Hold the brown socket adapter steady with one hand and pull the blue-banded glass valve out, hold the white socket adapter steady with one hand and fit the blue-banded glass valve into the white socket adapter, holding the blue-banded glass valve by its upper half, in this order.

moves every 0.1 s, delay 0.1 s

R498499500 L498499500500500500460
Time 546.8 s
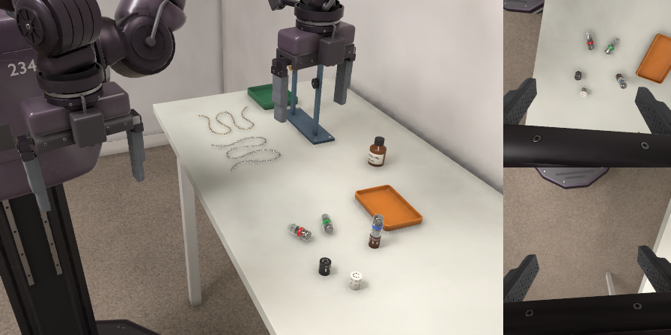C532 R448583377500600500583500556110e376494350 L522577424500600500583500556110e480502488

L501503502498507499460
R499500500 L505510504495519497460
R499500501 L509515505493528494500
L511517506492532492460
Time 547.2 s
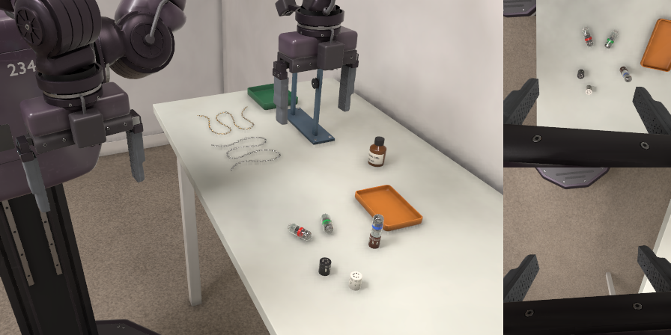C532 R448583377500600500583500556110e376494350 L523580425503600495592500538097e480505491

L510517506493534491460e501525525
L510517505493534490466e499525523
L511518505494534489500e497527522
L510518506495534487500e494525520
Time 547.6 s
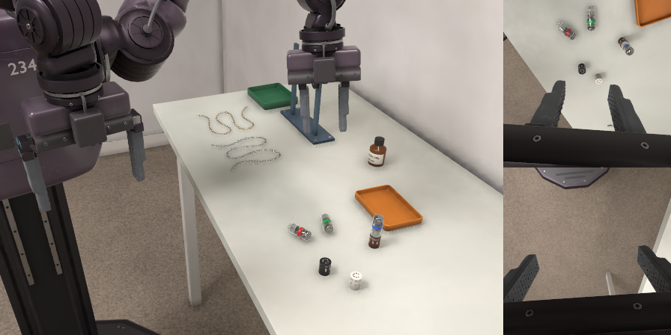C532 R448583377500600500583500556110e376494350 L529588428510597480598487488042e478515502

L510517506495533486500e493527520
L510516506496533484500e490523518
L511517506496533483500e486515513
L511516506497532482500e488519513
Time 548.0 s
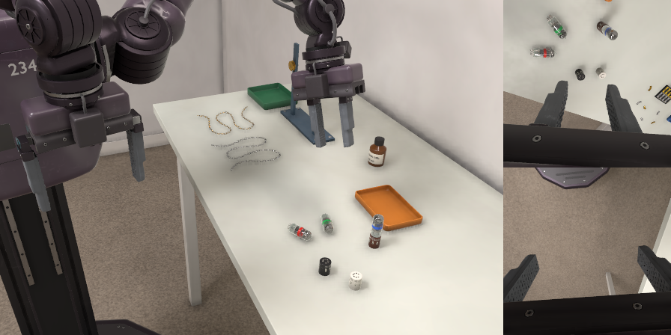C532 R448583377500600500583500556110e376494350 L534597430517592466574465443042e475526511

L510516506498531481500e489519511
L510517506498530480500
L511517506499530479500
L511516506499529478500
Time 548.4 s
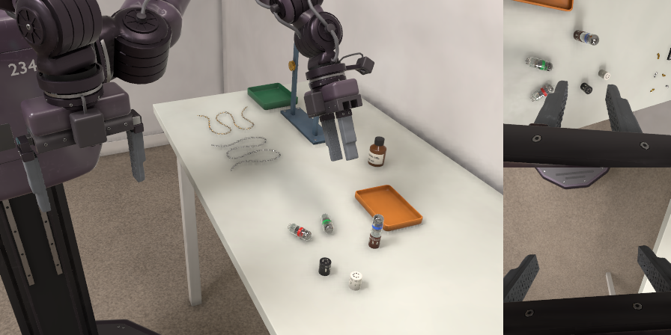C532 R448583377500600500583500556110e376494350 L540605433524585453527448419042e469533516

L510517506499528476500
L510517505500528475500
L509517503501527475500
L508518501501526474500
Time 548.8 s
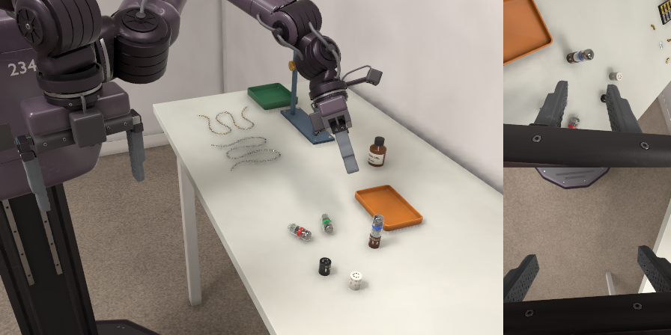C532 R448583377500600500583500556110e376494350 L545613435530575441471448419042e465534517

L506519499502524472500
L505519497502523471500
L504519495503523471500
L503519493503522470500
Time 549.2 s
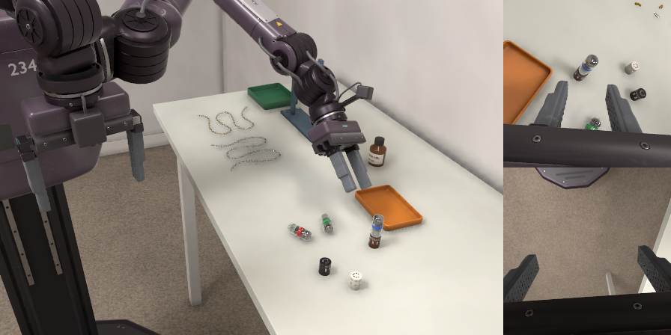C532 R448583377500600500583500556110e376494350 L548622434535563431427473438042e467537518

L502518494502516476500
L501515495502509486500
L501509497501504494500
L499503498500501498500
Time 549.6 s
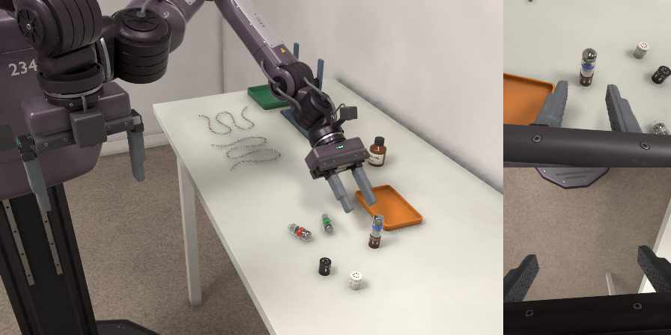C532 R448583377500600500583500556110e376494350 L550630431538555425411499455042e474541517

hold
hold
hold
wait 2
L498498501
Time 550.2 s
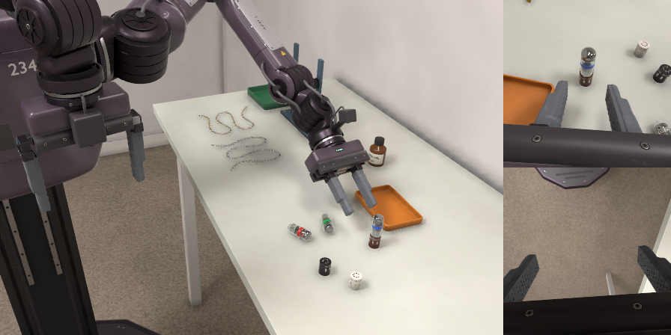C532 R448583377500600500583500556110e376494350 L550630431538554425411500455042e475542516

hold
hold
hold
L501504496
L504510492
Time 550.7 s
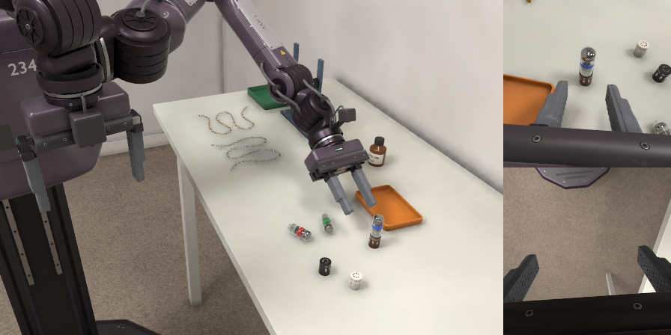C532 R448583377500600500583500556110e376494350 L549630431538555425411500455042e475541516

L506514488
L507516484
L507513485
L505509488
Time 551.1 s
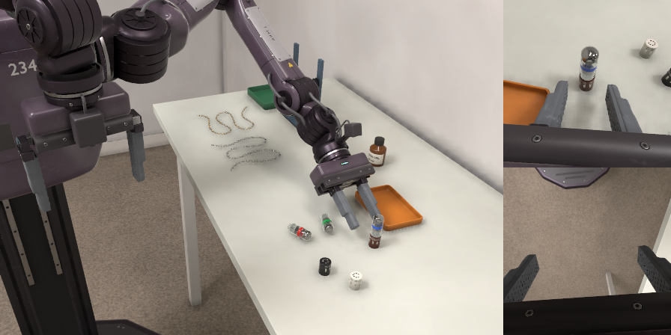C532 R448583377500600500583500556110e376494350 L552636425538554425411500455042e483546514

L503505491
L502504494
L501502497
hold
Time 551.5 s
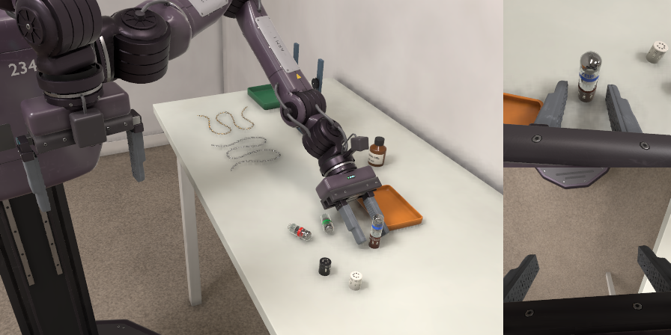C532 R448583377500600500583500556110e376494350 L555640421538554425411500455042e488549512

hold
R499499500500500500460 L498499500500500500460
R499499500500500500460 L498499500500500500460
R498500500500500500460 L499499500500500500460
L499499500500500500462
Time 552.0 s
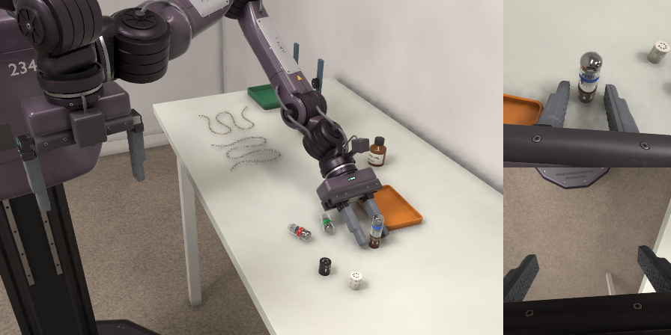C532 R448583377499600500583500556110e376494350 L555640421538555425411500455031e489549511

hold
R499499501500500499460
R499499501500500499460
R498500500500500500471
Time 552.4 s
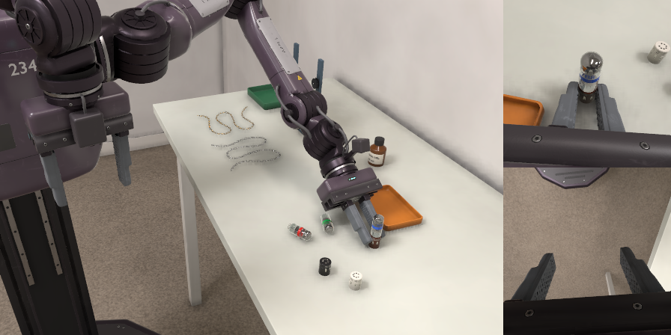C532 R448583377500600500583500556072e376494350 L555640421538555425411500455019e489549511

R498500500
hold
hold
hold
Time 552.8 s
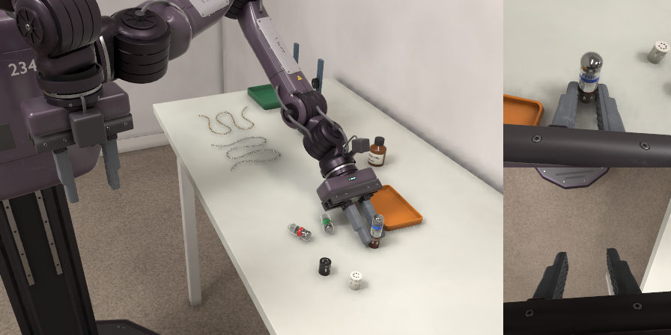C532 R448583377500600500583500556043e376494350 L555640421538555425411500455019e489549511

R500500500500501499500 L499497500
R508503498502505497500 L499490500
R518508495506510494500 L498481499501501499500
R530514492510516490500 L493472493505506496500e488492505
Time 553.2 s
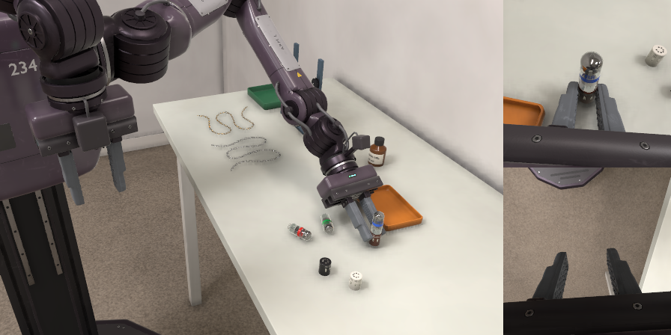C532 R451584376503600503586496551043e376495348 L555637421538555425411500455019e488548512

R540518489513521487500 L486468484510512492500
R544519488516524487500 L475479471514516490500
R546519488518524487500 L466493460515519489500
R547519488519523488500 L462499455514520488500e524504486
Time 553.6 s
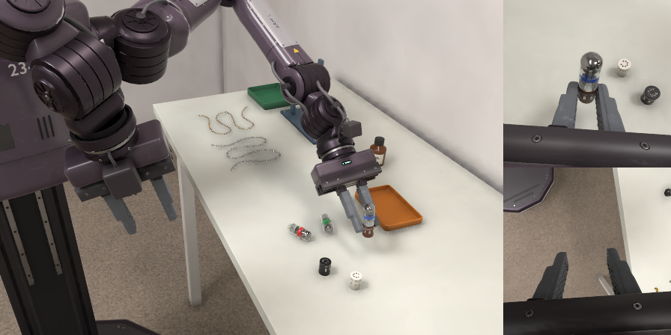C532 R469593372524595520595473517043e381507335 L547627411531563429405518475019e485543512

R547519488521523489500 L461500456514521489500e528510483
R546519489523522490500 L461499457513522489500e532514478
R545519490524521491500 L462499457512522490500e535519475
R542520497524519493500 L466499461511520491500
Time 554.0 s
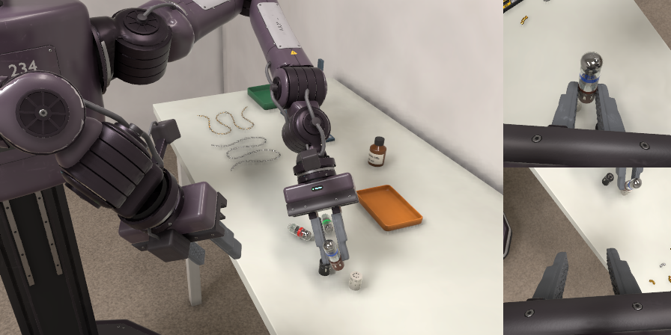C532 R491602366547580537588461474043e385527323 L530627391520573435408536512019e497546505

R536521506522516494500 L470499467509517493500
R525518510514510496500 L478500477506512496500
R514512510505504498500 L486499486503507498500
R506505507501501498500 L493498494
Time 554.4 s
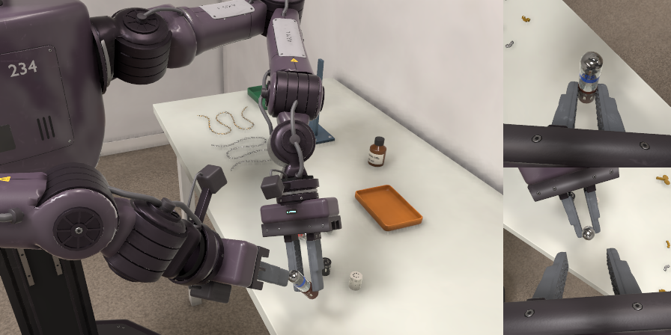C532 R505611368559566546578467447043e390546319 L519628377512579440417541537019e510554493

hold
L498499500
R498499500500500500500
hold
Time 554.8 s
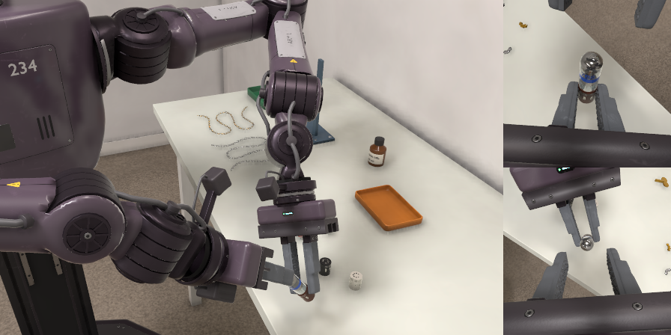C532 R506611369560565546578466447043e392548319 L518627377512579440417541538019e511555491

hold
R498498501 L499499501500500499500
hold
hold
hold
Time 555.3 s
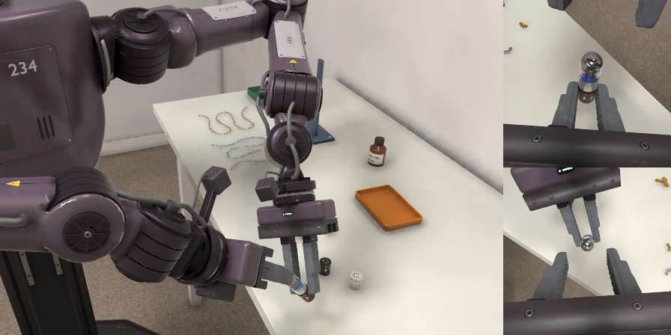C532 R506611369560565546578466447043e392548319 L518627377512579440418542538019e511555491

R504504504
R509510508
R512514510
R512513510
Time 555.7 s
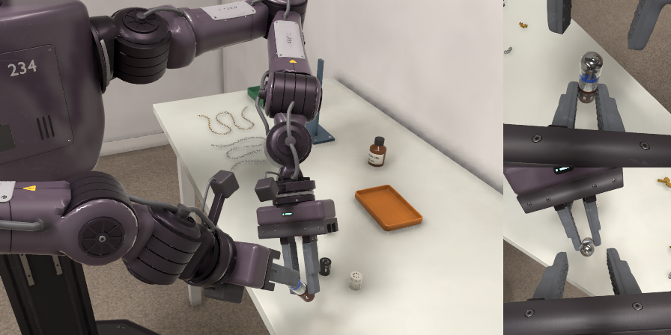C532 R509614371560565546578466447043e394549320 L518628377512579440418542538019e511555491

R509510509
R506506506
R502503503
hold
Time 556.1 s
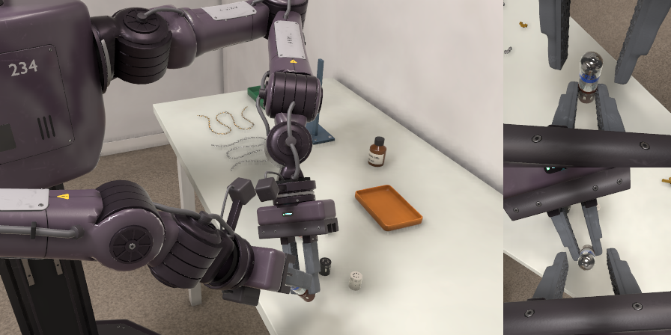C532 R513619375560565546578466447043e400552323 L518628377512579440418542538019e511555491

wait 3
R499499500500500500460
R499499500500500500460
R498499500500500500460
hold
hold
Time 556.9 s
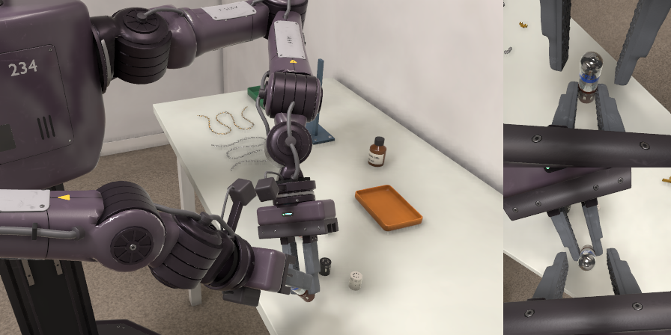C532 R513619375560565546578466447041e400552324 L518628377512579440418542538019e511555491

R499499501500500500466
hold
hold
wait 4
R497497500
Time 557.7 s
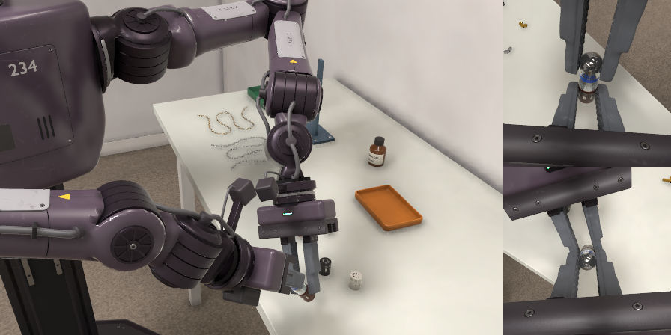C532 R513619375560565546578466447018e400552324 L518628377512579440417542538019e511555491

R496494499
R495492498
R493490498
R492487497
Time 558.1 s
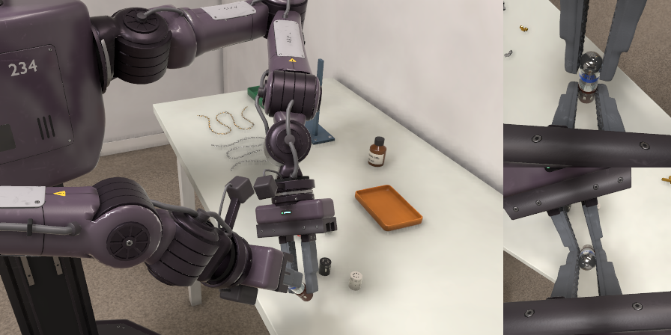C532 R512618374560566546578466447018e399552323 L517627376511579439418542539019e511555492

R491485496
R490483496
R491487495
R494494499
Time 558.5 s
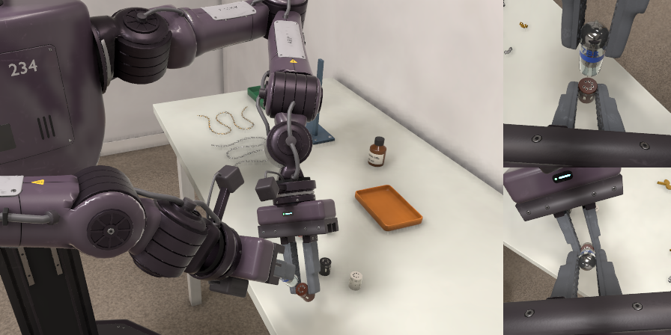C532 R509612373560565546578466447018e396549321 L518628377512579440418542538019e511555492

R498498500
hold
hold
L505499508499498501500
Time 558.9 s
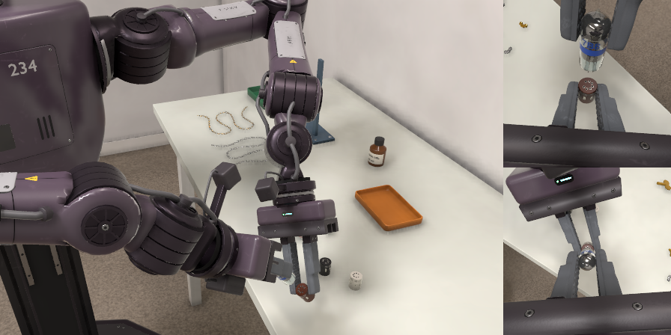C532 R509612372560565546578466447018e395548321 L518628377512579440418542538019e511555491

R498499500 L512499517497495502500
L522498527494488505500
L530498537490481508500
L535498544488478509500e465481529
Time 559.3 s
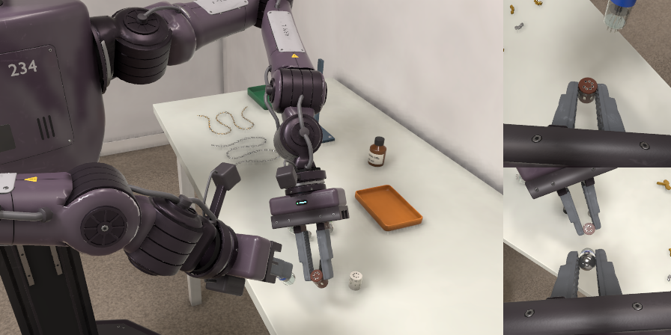C532 R509612372560565546578466447018e395548321 L526627386516576437411538524019e505551498

L538498547486477510500e466486524
L539498547485477511500e470490519
L539500547485478512500e477495513
L537505544484479512500e484502510
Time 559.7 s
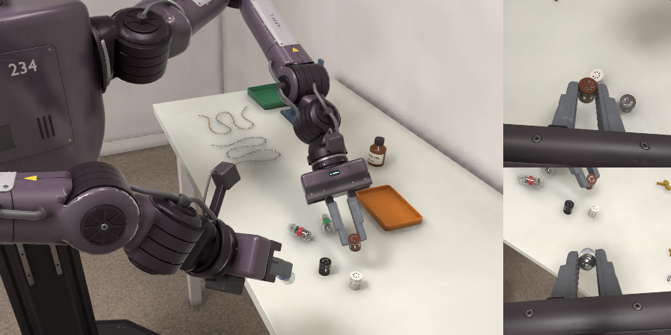C532 R508612372560565546578466447018e395548321 L543627407528565430404523483019e489543510

L532512540484480512500e493509506
L518522525488486509500e505513500
L505528509493492505500e512515496
L500522501497495502500e512512495
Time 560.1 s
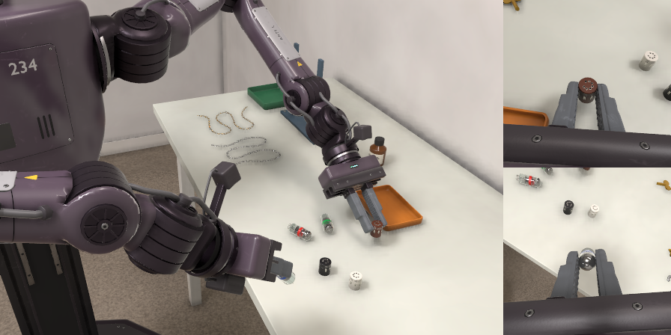C532 R509612372560565546578466447018e395548321 L555635421536555425410502457019e485546513

L499512499
L498504500
L498501501
hold
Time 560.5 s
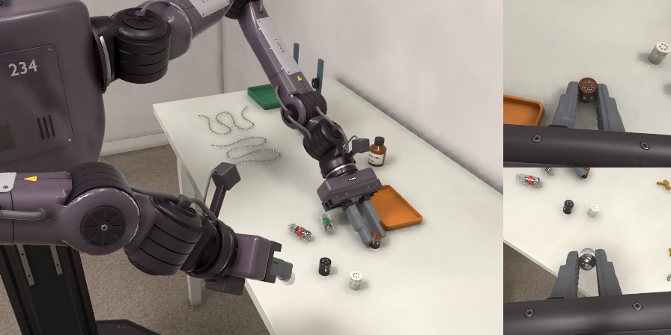C532 R508612372560565546578466447018e395548321 L555640421538554425411500454019e489549511

hold
L499499500500500500500
hold
hold
hold
L499499500500500500523
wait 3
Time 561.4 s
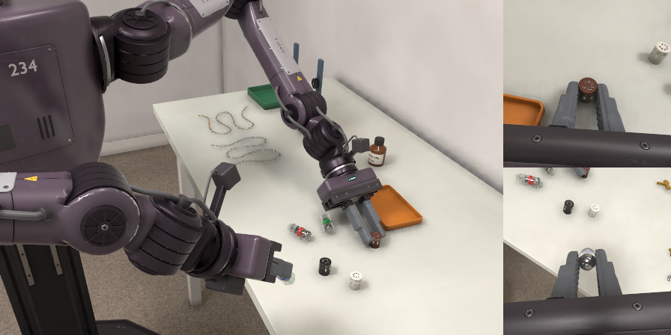C532 R508612372560565546578466447018e395548321 L555640421538554425411500454019e489549511

hold
hold
hold
L497494503
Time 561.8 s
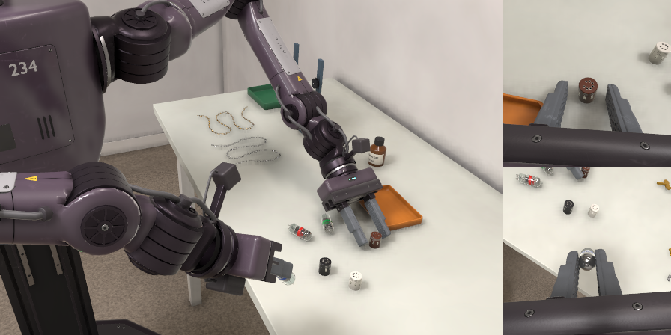C532 R509612372560565546578466447018e395548321 L555640421538554425411500454042e489549511

L495487507
L492478511501498500500
L488471512501494500500
L482477499500490500500
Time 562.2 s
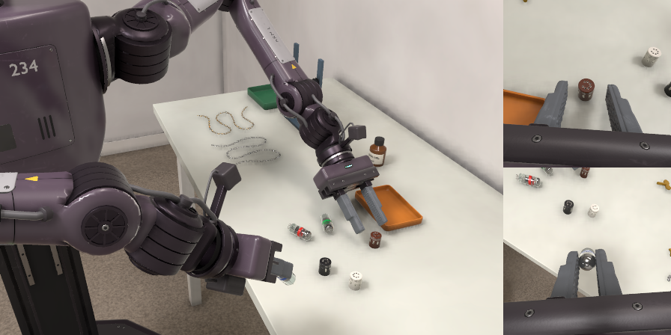C532 R509612372560565546578466447018e395548321 L553633424540555427412500452042e483545514

L476489480500488500500e493500504
L473498469501487501500e506509500
L473501467500487500500e516514496
L475501469500488499500
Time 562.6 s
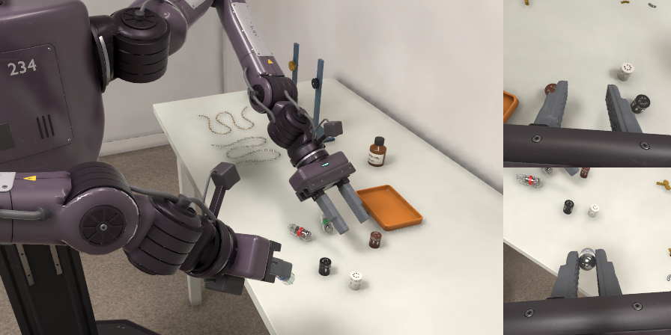C532 R508612372560565546578466447018e395548321 L543629415553555436423500436042e479544516

L477500472500490500500
L481500479500492500500
L487500487500494500500
L493500493
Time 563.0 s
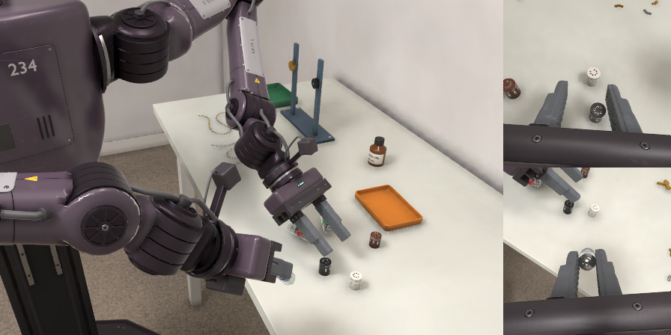C532 R509612372560565546578466447018e395548321 L534629404562555444433500426042e489550511

hold
hold
L502504498499500499500
L505510494
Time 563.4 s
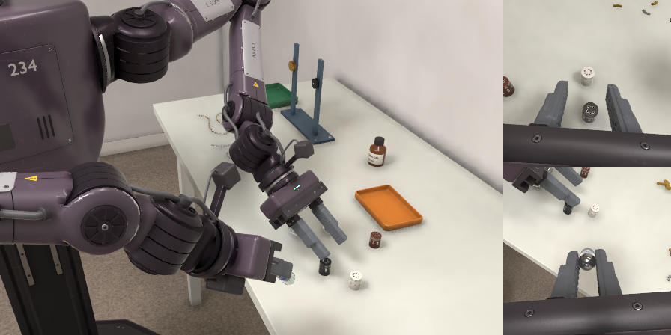C532 R508612372560565546578466447018e395548321 L533630403563555445434500425042e492551509

L509515489500499499500
L512517487
L512514489
L509509492
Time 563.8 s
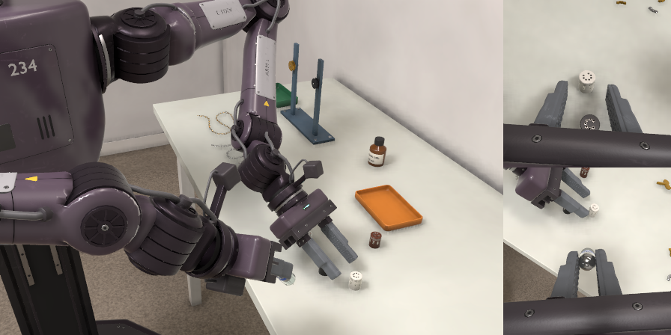C532 R509612372560565546578466447018e395548321 L538637398564554445434500425042e501555503

L506506494
L505504495
hold
L500500500
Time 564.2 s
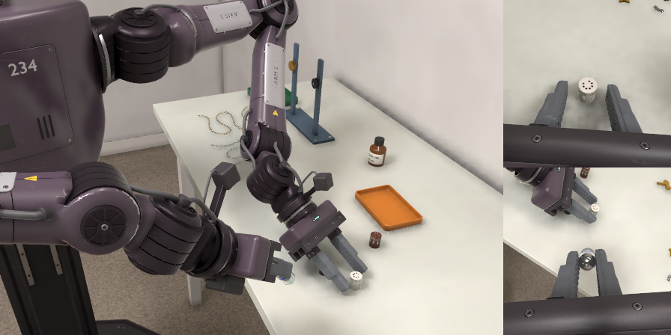C532 R508612372560565546578466447018e395548321 L542640395564554445434500424042e506557498

hold
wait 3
L499499500499500500460
L499499500499500500460
L498499500500500499460
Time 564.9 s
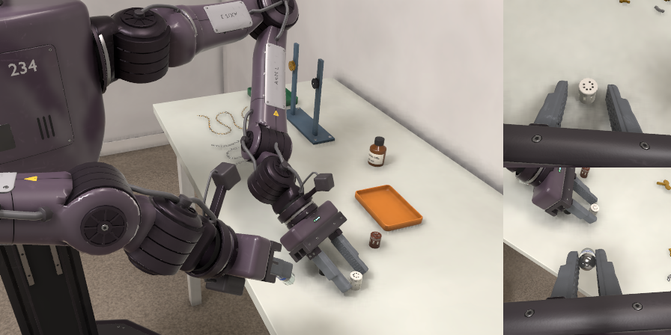C532 R509612372560565546578466447018e395548321 L542640395564554445435500424042e506557498

L498499500500500499462
L498499500500500500500
hold
R499499499501501500500 L499495501
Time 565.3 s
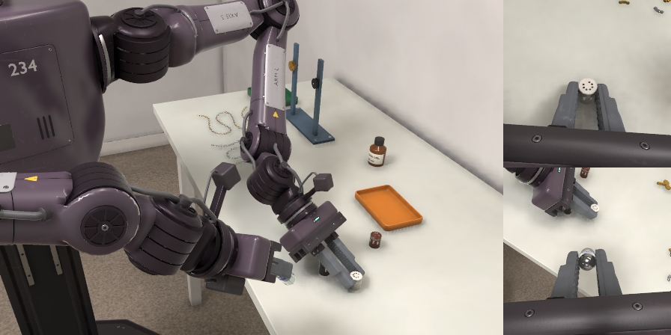C532 R509612372560565546578466447018e395548321 L542640395564554445435500424019e506558498

R500499497502503501500 L499487501e492499508
R501499494503505502500 L497477497503505498500e485499515
R502499492503507503500 L494468492509513495500
R503499490504509504500 L488471484513520491500
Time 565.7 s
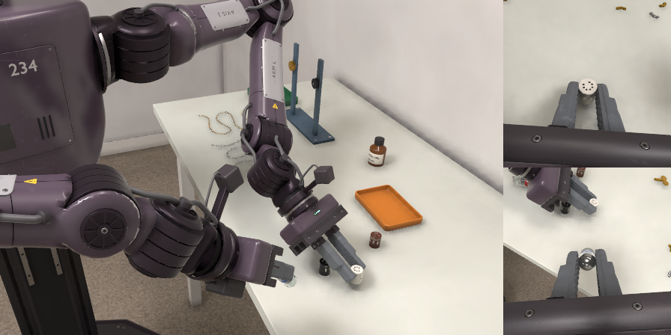C532 R509612371561565546576469443018e395549320 L541634394563554444432502427019e502557502

R504499489505510504500 L480484471516524489500
R505499487506511504500 L475494460516526488500
R505500486506511505500 L473499458515527487500
R504499488505510504500 L474500461512526488500
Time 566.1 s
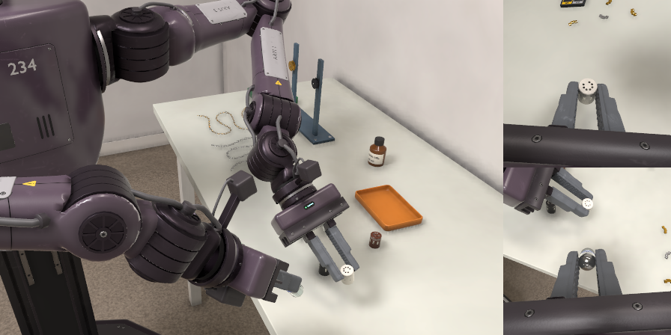C532 R512612366563566541568479430018e395550320 L534626382551559437414529458019e504557499

R503498492504509503500 L475499465510524488500
R501498494503507502500 L480499473508518490500
R500498495502504501500 L485499481505511494500
R500499497502503501500 L491499489502506498500
